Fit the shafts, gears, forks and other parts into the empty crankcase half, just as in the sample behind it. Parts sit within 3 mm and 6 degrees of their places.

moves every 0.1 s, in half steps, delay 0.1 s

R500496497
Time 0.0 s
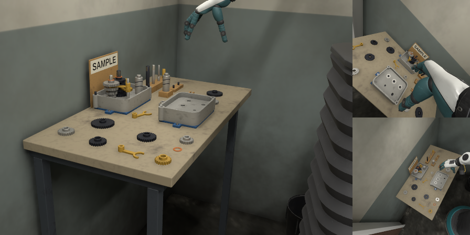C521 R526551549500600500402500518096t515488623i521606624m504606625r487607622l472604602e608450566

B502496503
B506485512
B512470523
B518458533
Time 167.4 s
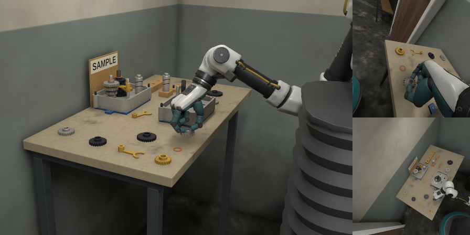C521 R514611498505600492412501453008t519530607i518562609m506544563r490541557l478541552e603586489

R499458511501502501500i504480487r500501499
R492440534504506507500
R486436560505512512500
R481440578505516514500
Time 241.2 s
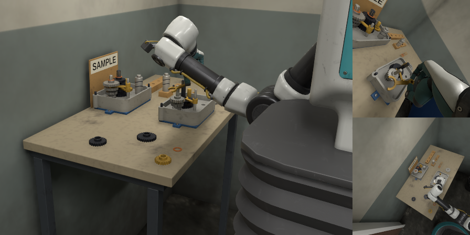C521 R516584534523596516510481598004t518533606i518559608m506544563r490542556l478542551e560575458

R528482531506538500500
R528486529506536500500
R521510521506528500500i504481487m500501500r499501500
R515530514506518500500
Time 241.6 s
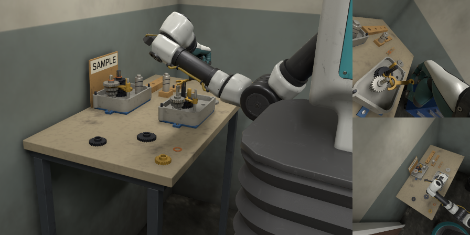C521 R521583540526596513534478591004t518533606i518559608m506545563r490542556l478542551e558571463

R507526505503510500500
hold
hold
hold
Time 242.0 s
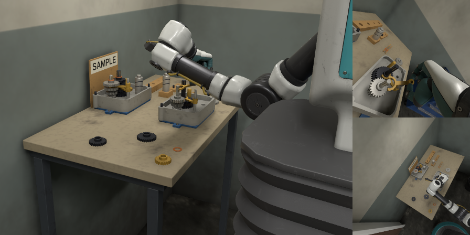C521 R522587541526596513538477589004t518533606i519559608m506545563r489543556l478542551e559571463

hold
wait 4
R496508498500500497500
R490520498500502497500
R492518497500502497500
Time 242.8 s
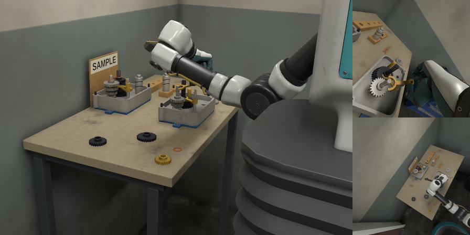C521 R522588541528595513538477590004t518533606i519559608m506545563r489543556l478542551e558571463

R497508497
R503504497
R504502499500500503500
R506500500496500514500
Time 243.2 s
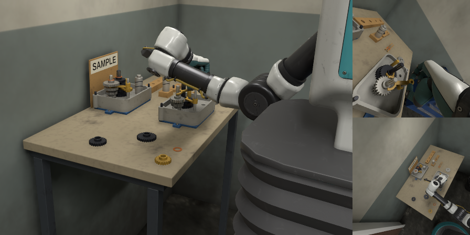C521 R521591541528595513538476589004t518533606i519559608m506545563r489543556l478542551e558571463

R506498500491500526500
R507500499488500535500
R506500498487500533500
R504498499492500521500
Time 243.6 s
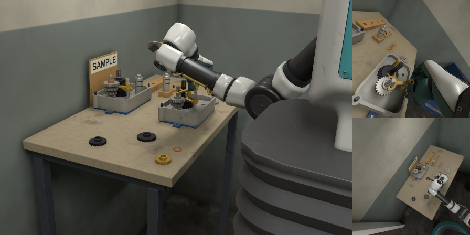C521 R521592541510599507542490590004t518533606i519559608m506545563r489543556l478542551e565573466

R501496499497500508500
hold
hold
hold
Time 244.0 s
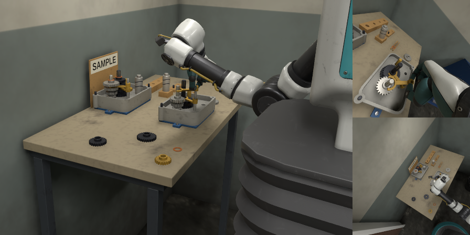C521 R521593541503600504542495591004t518533606i519559608m506545563r489543556l478542551e566573467

R503512497
R504526499500500503500
R503522497
hold
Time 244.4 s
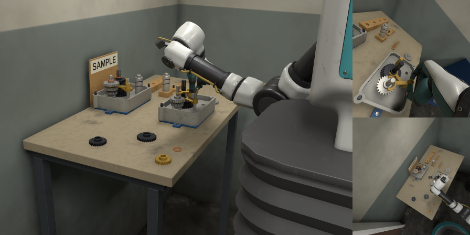C521 R521596541503600503542496591004t518533606i519559608m506545563r489543556l478542551e567574466

hold
hold
hold
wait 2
R500494500490504498500
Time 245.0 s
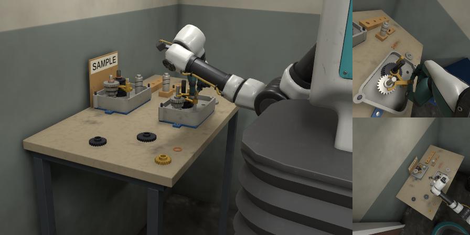C521 R521597541502600503542496591004t518533606i519559608m506545563r489543556l478542551e568574466

R500494503482506497500
R500498503
R500502500494502500500
R502502496500500500500
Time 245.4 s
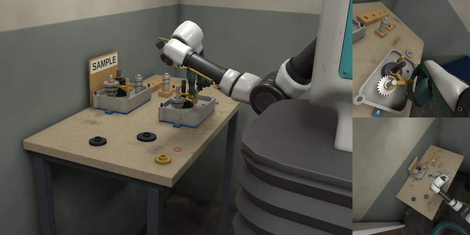C521 R521597542504600495545503589004t519533607i519559608m506545563r489543556l478542551e565571469

R500502497500498500500
R500502497500494500500
R500500497500490500500
R500500497501490501500
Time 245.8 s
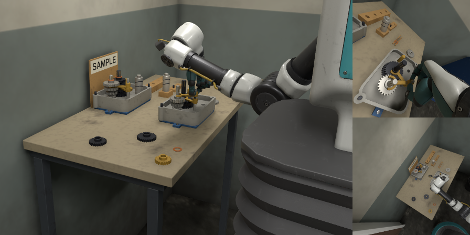C521 R521598542504600495541503591004t519533607i519559608m506545563r489543556l478542551e566572469

R502502496503492500500
R502502496507498502500
R500500494511504501500
R499500493513508499500
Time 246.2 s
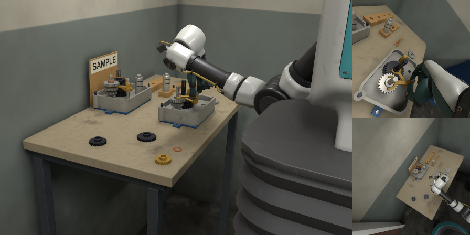C521 R521599542503600500540499592004t519533607i519559608m506545563r489543556l478542551e568574467

R500500494511508501500
R502498496507506502500
hold
hold
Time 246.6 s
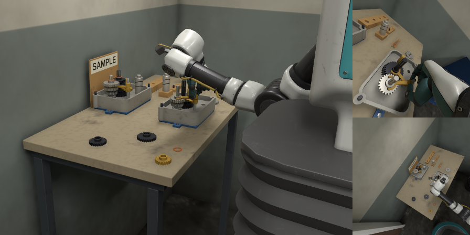C521 R521599541503600505544495590004t519533607i519559608m506545563r489543556l478542551e567575465

Rt501513493i503485490
R500494497t500505498i501494497
Rt500499500i500501500
Rt500497500i500503500
Rt500497500i500503500
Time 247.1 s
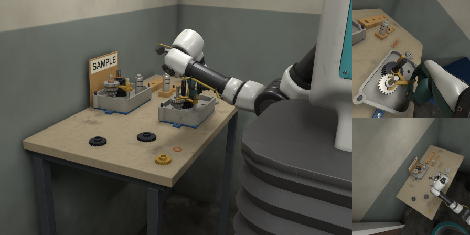C521 R521599541503600505544495590005t518532607i518560609m506545563r489543556l478542551e567575465

hold
Rt500501500i500502500m500499502r500499502l500499501
R500480497t499494500i499508500m500498506r501497503l500498504
R500454497500498500500i499508499m500498507r500498506l501497504
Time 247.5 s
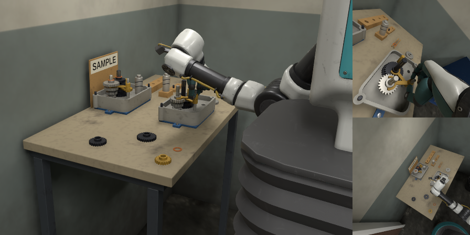C521 R521599541503600505544495590009t518530607i518563608m506545564r490542557l478541551e567575465

R495426491500492500500m500499507r500500504l501499505
R488410484499484501500t499498500m500500506r500500503
R480424475499476501500r500500502l500500503
R476456470499468501500r500500502
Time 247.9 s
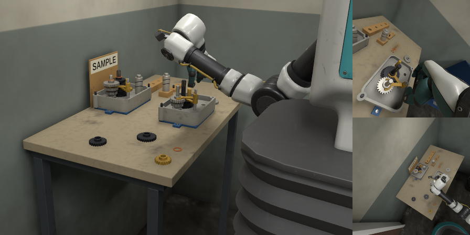C521 R519584539502600505536495593018t517524607i517570607m506543573r490541562l478540557e564572467

R475490466497464503500r500500502l500500502
R474510467497464503500r500500502
R474520467497464503500r500500502l501500501
R474522467497464503500
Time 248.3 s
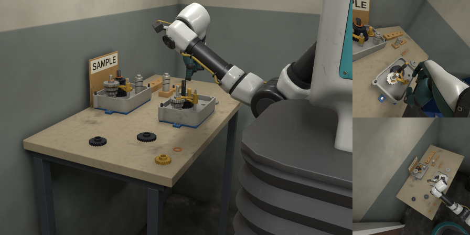C521 R514583533500600503511497599018t517524607i517570607m506543574r490541565l478540559e566575463

R472522466498464504500r500499501
R472520466498464504500
R474520467497464503500
R474522467497464503500
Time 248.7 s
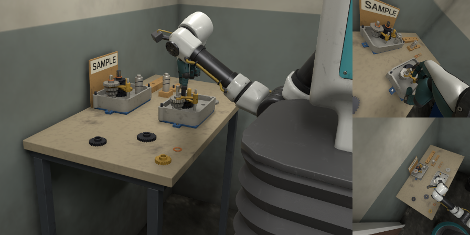C521 R508588526497600500485499599018t517524607i517570607m506543574r490540566l479539559e569579458

R474522467498462504500
R474522467497462505500
R472522466496464504500
R472520466497464503500
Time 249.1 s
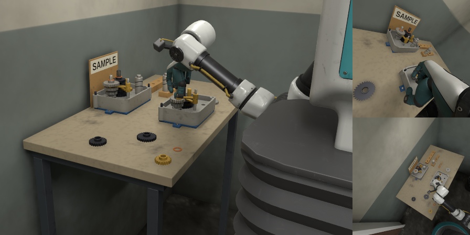C521 R502594520495600497459501591018t517524607i517570607m506543574r490540566l479539559e572581455

R472520466498464504500
R474522467498464504500
R474522467497464503500
R472520469497464503500
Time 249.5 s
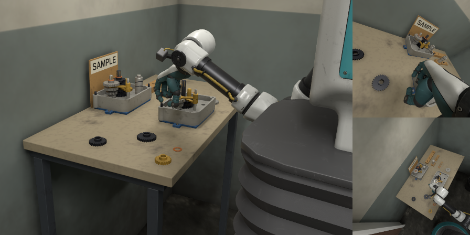C521 R496599513494600494437501577018t517524607i517570607m506543574r490540566l479539559e573582453

R471520467498464504500
R474522467498462504500
R474524467497462503500
R472526469497464503500
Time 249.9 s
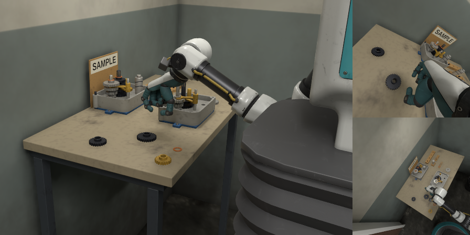C521 R490604506495599491418501557018t517524607i517570607m506543574r490540566l479539559e573582452

R475526472497468503500
R482528476497476503500
R488524484497484503500
hold
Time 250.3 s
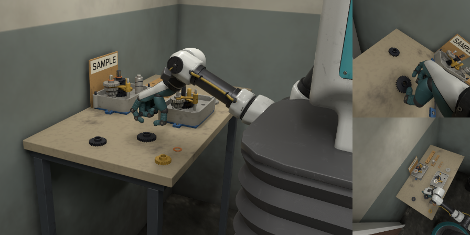C521 R485611501496599487408501539018t517524607i517570607m506543574r490540566l479539559e571582452

R499498496501498501500
hold
hold
hold
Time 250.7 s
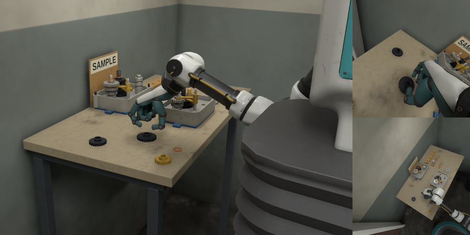C521 R485611501495599487407500537018t517524607i517570607m506543574r490540566l479539559e571582452

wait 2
R501514499
R501530499
R501530499
R501516499
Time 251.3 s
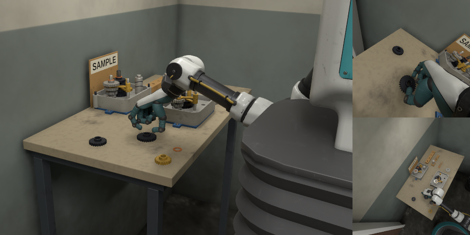C521 R485616501495599487407500537018t517524607i517570607m506543574r490540566l479539559e572582451

R500506497500500500500
hold
hold
hold
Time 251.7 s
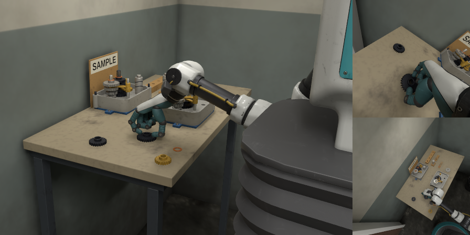C521 R485618501495599487407500537018t517524606i517570607m506543574r490540566l479539559e572582451

R501498499t501505500i500495500
R501500499
Ri500495500
Ri500495500
hold
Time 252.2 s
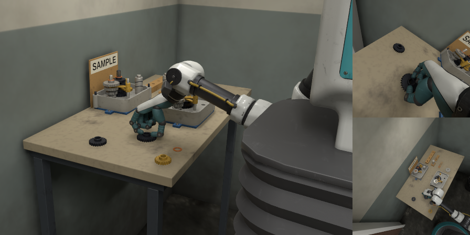C521 R485618501495599487407500537010t518529606i518564608m506543574r490540566l479539559e572582451

Rt500497500i500500501
Rt500504498i501494497m500500499r500501499l500500499
Rt501511495i503488493m500500497r500500497l500500497
Rt501517492i503484490
Rm500500497r500500497l501501497
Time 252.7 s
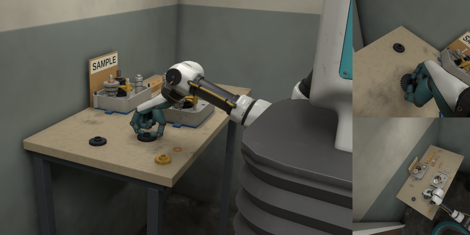C521 R485618501495599487407500537008t518530605i518562607m506543571r490540563l478539557e572582451

Rt501514495i502486494m500500497r500500497l501501498
Rt501509497i502490496m500500497l501501498
R500494497i502489496m500500497r500500497l500500498
R500488497t501510495i503487494m500500497l500500498
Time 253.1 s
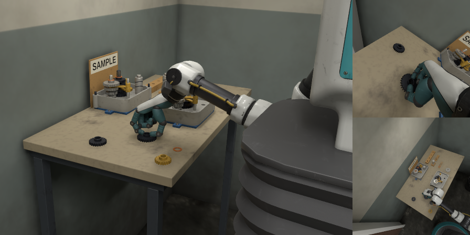C521 R485618501495599487407500537007t518531606i518562608m506543568r490540560l479540554e572582451

R500470497i502488494m500500497r500501497l500500498
R500456497t500507496i501491495m500500497r500501497l500501498
R501466499t500508496i501490495
R501484499m500501498r500501499l500501499
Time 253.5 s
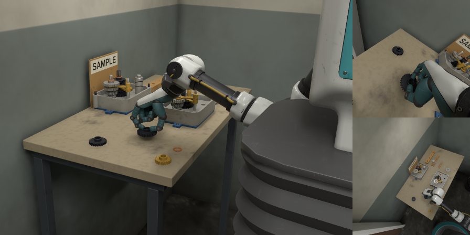C521 R485612501495599487407500537007t518531606i518562608m506543565r490541557l478541552e572582451

Rt500510495i502488493l500501499
R499494499t500512494i502487492m500501499r499502499
Rt501513493i503485491
R503480503t502516491i504483489
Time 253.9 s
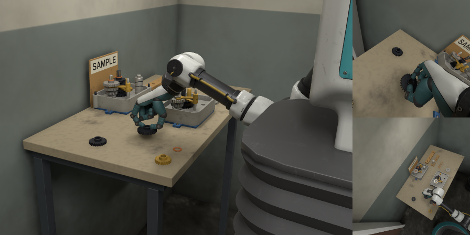C521 R485612501495599487407500537008t518531606i518562608m506545563r490543556l478542551e572582452

R508454512501500501500t502517491i504482489
R514432533505498503500t501519490i503480488
R523426557507496505500
R532430576510494505500
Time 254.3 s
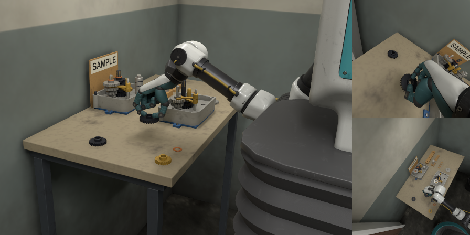C521 R488601508493599490407498536008t518531607i518562609m506545563r490543556l478542551e574579460

R537438587511492506500
R538446592511492506500
R540450593511494506500
R540452590512494508500
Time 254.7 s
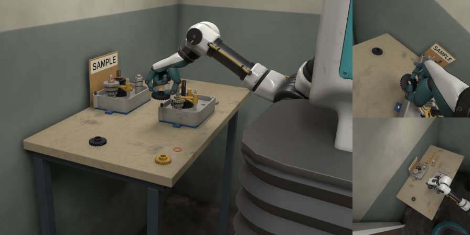C521 R495590528490599497405491531008t518531607i519562609m506545563r490543556l478542551e583571478

R540452590512494508500
R540454593512494508500
R539458596512494508500
R536474586511494506500
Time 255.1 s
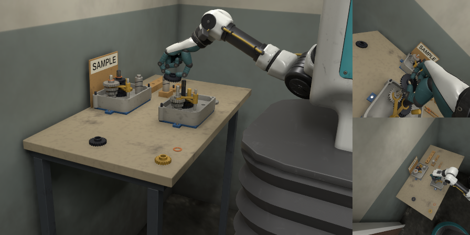C521 R503581548484599505405483525008t518531607i519562609m506545563r490543556l478542551e592560490

R529498563508496503500
R518508535505498503500
R509504513
hold
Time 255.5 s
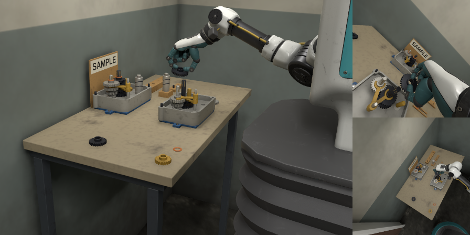C521 R507582558481598508405480522008t518531607i519562609m506545563r490543556l478542551e593556494

R500496497
hold
hold
hold
hold
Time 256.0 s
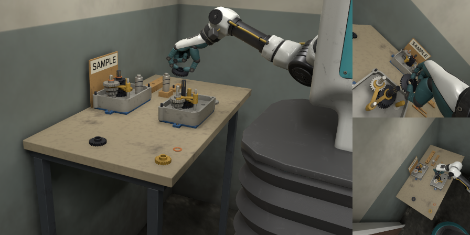C521 R507582558482598509405480522008t518531607i519562609m506545563r490543556l478542551e593556494

hold
hold
R500494494
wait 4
Rt502519490i503480487
hold
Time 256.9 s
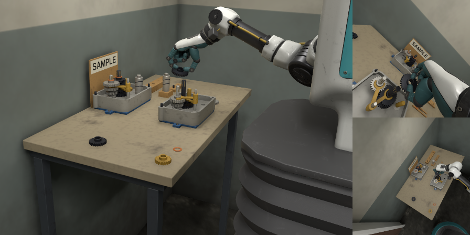C521 R507582558482598509405480522008t518531607i519562609m506545563r490543556l478542551e593556494

hold
R511502485503502500500
R519510473503506500500
R520514469503506500500
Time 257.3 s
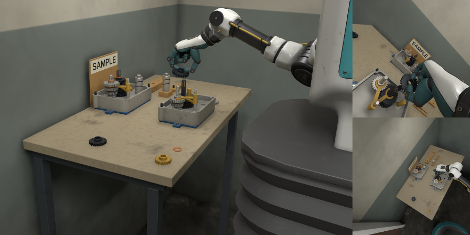C521 R509583556482598510405480524008t518531607i518562609m506545563r490543556l478542551e598557493

R516512473503506500500
R510508484
R505506493
R500502500
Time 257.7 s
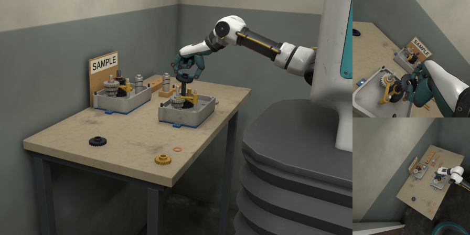C521 R511586552482598512406479526008t518531607i518562609m506545563r490543556l478542551e603559491

R499502501497500500500
R497500503488500492500
R498500504477500486500
R497498503470500481500
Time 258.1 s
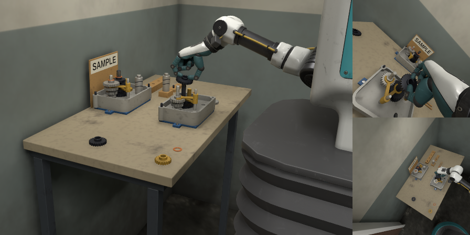C521 R511587553487599503405486528008t518531607i518562609m506545563r490543556l478542551e597558492

R496500501470500481500
R497498500481500487500
R500496497
hold
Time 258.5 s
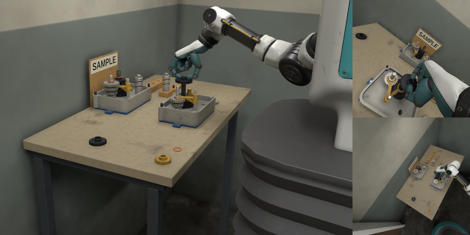C521 R510588553496599488404499529008t518531607i518562609m506545563r490543556l478542551e587556493

hold
hold
hold
R500518497
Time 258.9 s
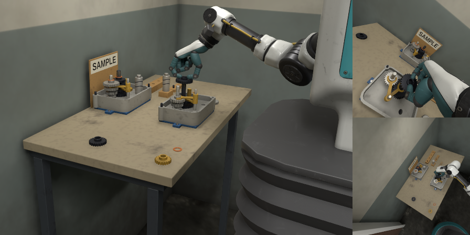C521 R511588553496599489404499529008t518531607i518562609m506545563r490543556l478542551e587556493

R500540497
R502550496
R501544499500500500500
R501534499
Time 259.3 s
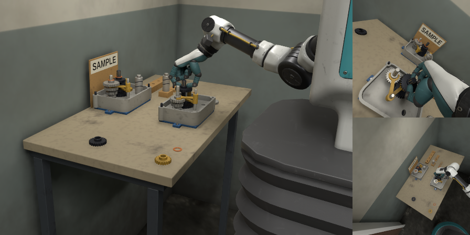C521 R511598553496599488404500529008t518531607i518562609m506545563r490543556l478542551e586558491

R500518497
R502506496500500500500
hold
hold
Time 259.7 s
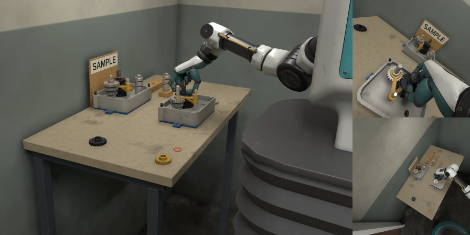C521 R511601553496599488404500529008t518531607i518562609m506545563r490543556l478542551e585559491

hold
Rt503518491i504481488
Rt501509496i501490495
R501496499t500499500i501500500
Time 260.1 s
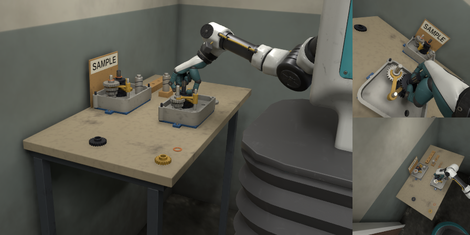C521 R511601553496599488404500529008t518531607i518562609m506545563r490543556l478542551e585559491

Rt499498500i500502500
Rt499496501i500504500
Rt499497500
hold
